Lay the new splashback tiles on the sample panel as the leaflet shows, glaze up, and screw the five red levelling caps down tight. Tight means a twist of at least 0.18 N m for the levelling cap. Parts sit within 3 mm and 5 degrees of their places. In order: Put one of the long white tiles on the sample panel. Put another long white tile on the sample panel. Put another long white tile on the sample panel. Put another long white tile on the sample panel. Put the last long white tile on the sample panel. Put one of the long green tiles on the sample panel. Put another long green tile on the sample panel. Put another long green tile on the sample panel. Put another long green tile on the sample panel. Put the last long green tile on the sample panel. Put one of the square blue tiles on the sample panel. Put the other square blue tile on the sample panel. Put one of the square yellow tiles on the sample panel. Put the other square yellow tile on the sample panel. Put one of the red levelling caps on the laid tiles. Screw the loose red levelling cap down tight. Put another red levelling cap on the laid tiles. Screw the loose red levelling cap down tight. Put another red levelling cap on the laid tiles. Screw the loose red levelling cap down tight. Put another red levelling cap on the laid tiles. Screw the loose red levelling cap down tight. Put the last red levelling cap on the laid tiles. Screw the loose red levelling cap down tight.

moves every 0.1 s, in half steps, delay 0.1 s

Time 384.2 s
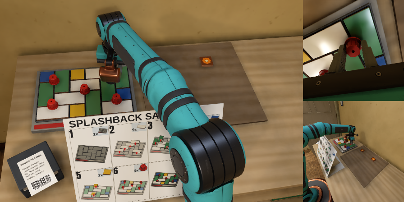C553 R476710435500600500599500512031

hold
R500498498500490500484
hold
hold
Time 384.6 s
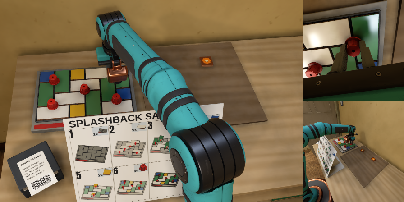C553 R476710435500600500597500524025

hold
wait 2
R502498499500546500500
R502498499500594500500
R502498498500632500500
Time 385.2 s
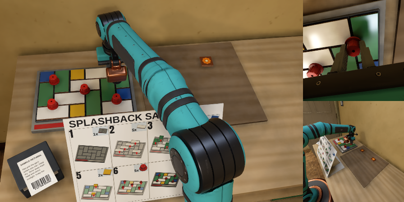C553 R476710435500600500600500507025

R502498498500648500500
R502498500500654500500
R502498499500656500500
R502498499500656500500
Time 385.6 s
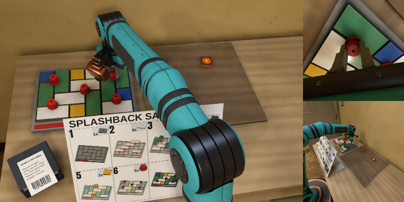C553 R476710435500600500574500433025

R501498499500656500500
R501498498500656500500
R503498499500656500500
R502498498500656500500
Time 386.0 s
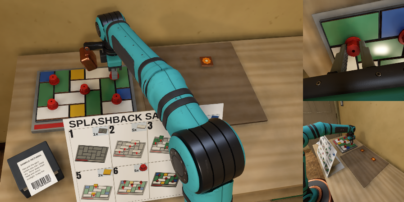C553 R476710435500600500500500400025

R502498498500656500500
R502498498500658500500
R502498499500658500500
R502498499500658500500
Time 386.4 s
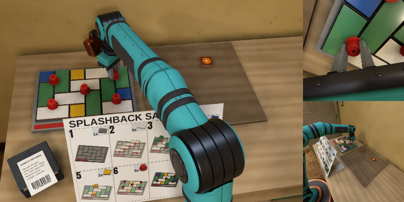C553 R476710435500600500426500433025

R501498499500656500500
R501498498500656500500
R503498499500656500500
R502498498500656500500
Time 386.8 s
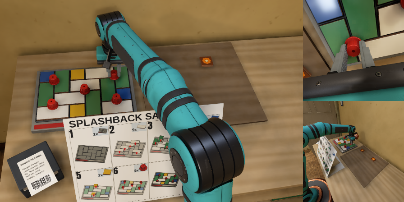C553 R476710435500600500400500510025

R502498498500656500500
R501498497500656500500
R502498499500656500500
R501498499500656500500
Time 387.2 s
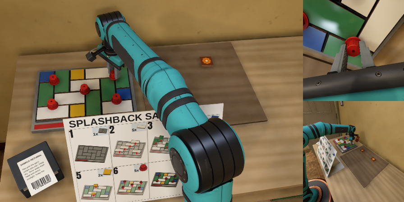C553 R476710435500600500440500580025

R501498498500658500500
R501498498500658500500
R500498498500656500500
R502498498500656500500
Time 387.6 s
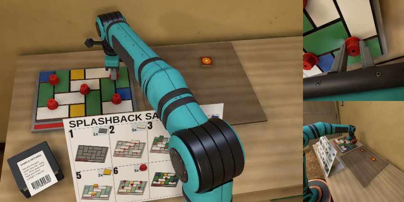C553 R476710435500600500520500598025

R502498500500648500500
R502498499500610500500
R502498499500566500500
hold
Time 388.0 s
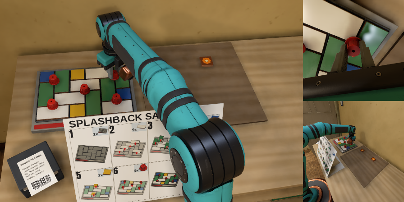C553 R476710435500600500575500566025

hold
hold
hold
R501498498500500500515
